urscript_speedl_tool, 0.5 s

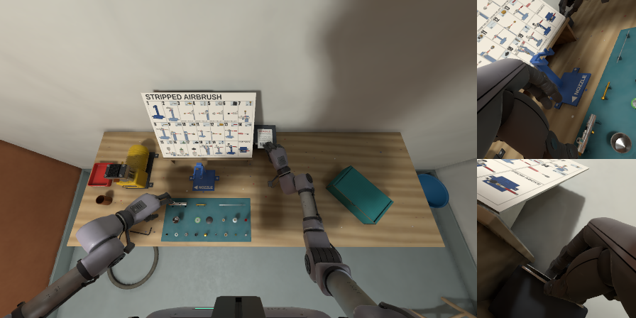R 138 768 361, -33 51 79, -20 -86 47, 1, tips 15 38 125, 21 54 127, 5 54 126, -11 40 67, -27 38 59. L -303 698 59, 7 99 8, -64 10 -76, 57, tips 15 -11 124, 24 -83 125, 5 -83 125, -11 -40 66, -27 -38 59. Base. Head 0 69. Camera 851, 0 93 36, 100 0 0

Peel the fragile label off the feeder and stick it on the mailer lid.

speedl(in_tool([0.002, 0.076, -0.067, 0.00, 0.00, 0.00]), a=5) # right
rq_move(255) # right
set_thumb([0.003, 0.022, -0.011]) # right
set_index([-0.001, -0.008, -0.006]) # right
set_middle([0.000, -0.009, -0.006]) # right
set_ring([0.000, 0.000, -0.012]) # right
set_little([0.000, 0.000, -0.007]) # right
speedl(in_tool([0.000, 0.000, 0.000, 0.00, 0.00, 0.00]), a=5) # left
rq_move(102) # left
set_thumb([0.000, 0.000, 0.000]) # left
set_index([0.000, 0.000, 0.000]) # left
set_middle([0.000, 0.000, 0.000]) # left
set_ring([0.000, 0.000, 0.000]) # left
set_little([0.000, 0.000, 0.000]) # left
set_base([0.000, 0.000, 0.000])
set_head([0.00, 0.00])
